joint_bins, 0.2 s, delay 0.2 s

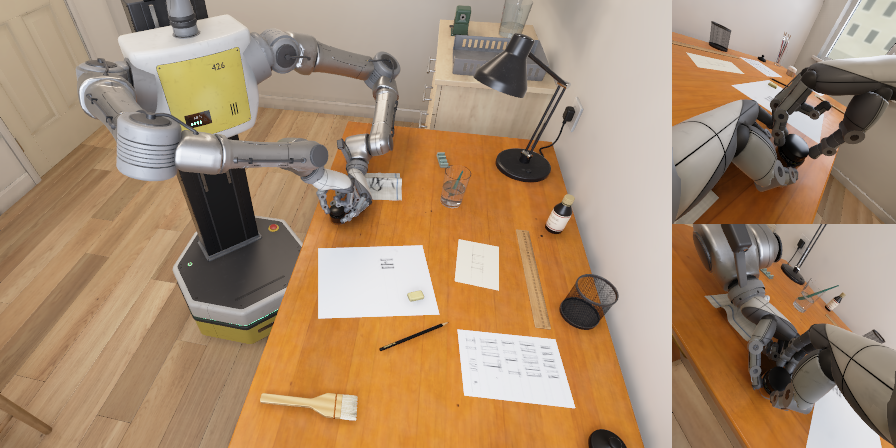R joints 97 21 -95 96 -110 35 -139, 466 191 49, 1 1 -100, 37 93 1, 36, tips 14 22 134, 26 75 136, 7 74 135, -11 43 71. L joints 4 71 -31 123 -140 13 -88, 468 197 18, 17 -85 -50, -98 -19 0, 25, tips 14 -21 134, 23 -75 136, 7 -49 68, -11 -46 60. Torso joints 604. Camera 1162 -257 801, -60 38 -70, 54 84 -1

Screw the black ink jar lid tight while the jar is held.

128 127 129 129 124 132 136 45 129 131 127 128 126 128 128 127 128 128 128 127 128 128 128 128 128 128 128 26 129 128 128 127 128 129 128 128 128 128 128 128 128
